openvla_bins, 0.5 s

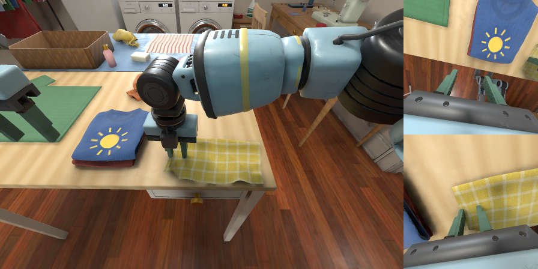R -65 49 437, 1 66 75, 100 5 -5, 27. L -314 -1 301, 0 67 74, 100 1 -1, 60. Base. Camera 1172, 0 -67 -74

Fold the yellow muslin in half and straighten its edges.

133 128 128 129 128 128 23 128 128 128 128 128 128 138 128 128 128
